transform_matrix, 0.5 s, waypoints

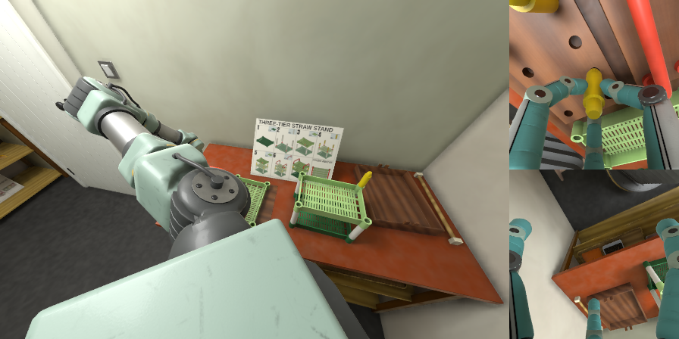R 430 -139 321, 0 0 -100, 0 100 0, 142, tips 0 -82 147, 71 41 147, -71 41 147. L 29 632 75, 0 0 -100, 61 79 0, 16, tips 0 16 145, 14 -8 145, -14 -8 145. Base. Head 67 46. Camera 54 77 699, 27 65 -72, 92 -38 0
right matrix: -1.000 0.000 -0.002 0.430 0.000 1.000 -0.001 -0.139 0.002 -0.001 -1.000 0.321; gripper: 0.142; thumb: 0.000 -0.082 0.147; index: 0.071 0.041 0.147; middle: -0.071 0.041 0.147
left matrix: -0.793 0.609 0.001 0.029 0.609 0.793 -0.002 0.632 -0.002 -0.001 -1.000 0.075; gripper: 0.016; thumb: 0.000 0.016 0.145; index: 0.014 -0.008 0.145; middle: -0.014 -0.008 0.145
base: 0.000 0.000 0.000
head: 1.178 0.794

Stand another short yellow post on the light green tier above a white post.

right matrix: -1.000 0.000 -0.003 0.430 0.000 1.000 0.000 -0.140 0.003 0.000 -1.000 0.321
left matrix: -0.794 0.608 0.000 0.076 0.608 0.794 -0.001 0.610 -0.001 -0.001 -1.000 0.168; gripper: 0.001; thumb: 0.000 -0.007 0.131; index: -0.015 0.010 0.123; middle: 0.015 0.008 0.123
head: 1.175 0.795
